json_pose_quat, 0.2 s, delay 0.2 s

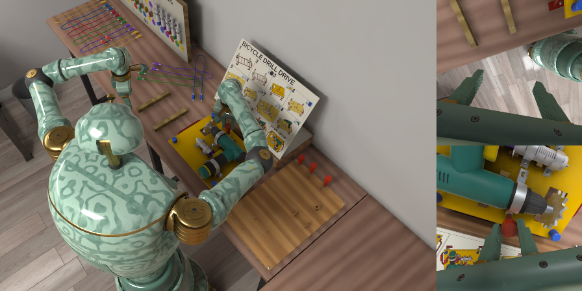R 546 -73 146, 0 1 -100, -21 98 1, 25. L 407 302 226, 0 -1 -100, -78 -62 0, 81. Base. Camera -256 -516 1349, 48 29 -83, 52 -85 0
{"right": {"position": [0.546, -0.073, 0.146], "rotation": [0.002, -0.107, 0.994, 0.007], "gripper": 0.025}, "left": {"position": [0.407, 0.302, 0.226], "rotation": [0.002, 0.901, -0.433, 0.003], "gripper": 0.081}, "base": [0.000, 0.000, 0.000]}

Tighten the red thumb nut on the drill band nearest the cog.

{"right": {"position": [0.547, -0.073, 0.145], "rotation": [-0.002, 0.243, 0.970, 0.007], "gripper": 0.016}, "base": [0.000, 0.000, 0.001]}
